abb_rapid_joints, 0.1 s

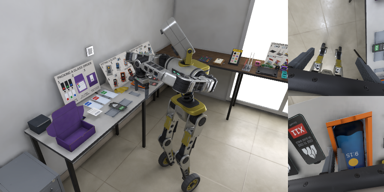R joints 89 54 120 96 94 61 94, 2 -612 58, 0 0 -100, 91 42 0, 9. L joints 110 13 -87 90 -70 97 -102, 403 -5 356, 0 0 -100, 0 -100 0, 110. Torso joints 468. Base. Camera 990 938 1021, -46 -71 -53, -84 54 0
T_ROB_R: MoveAbsJ [88.8,53.8,120.4,95.9,94.1,60.8,94.3], vmax, fine, tool0;
T_ROB_R: g_MoveTo 8.8;
T_ROB_L: MoveAbsJ [109.9,13.2,-87.4,89.7,-70.5,97.0,-101.8], vmax, fine, tool0;
T_ROB_L: g_MoveTo 110.0;
Set_torso [467.6];
Set_base [0.0,0.0,0.0];

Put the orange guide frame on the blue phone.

T_ROB_R: MoveAbsJ [88.1,54.5,122.3,95.1,94.3,59.5,94.2], vmax, fine, tool0;
T_ROB_R: g_MoveTo 0.5;
